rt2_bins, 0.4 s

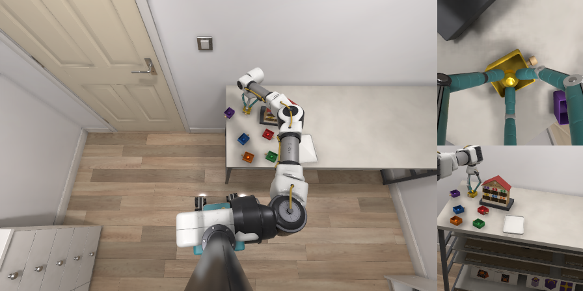R 719 -268 44, 0 0 -100, -13 99 0, 18, tips 0 -16 199, 14 7 199, -13 8 199. Base. Camera 35 -13 1151, 36 -3 -93, -9 -100 0

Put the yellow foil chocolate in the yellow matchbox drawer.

0 128 128 126 128 128 128 225 128 123 129 135 133 130 121 132 130 128 128 128
